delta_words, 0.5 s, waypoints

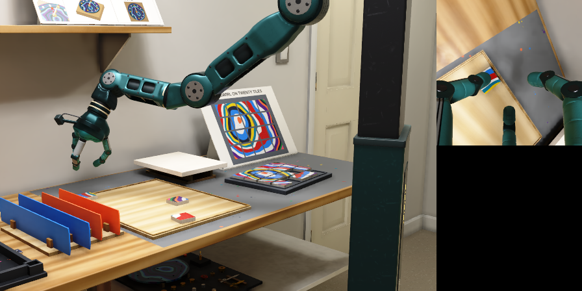R -388 356 1603, -33 88 33, 31 -23 92, 57, tips 0 -37 152, 32 18 153, -32 18 152. Base. Camera 479, 0 19 98, 100 0 0

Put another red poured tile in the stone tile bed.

R down 46 open 1i500500500m500500500 B500500500
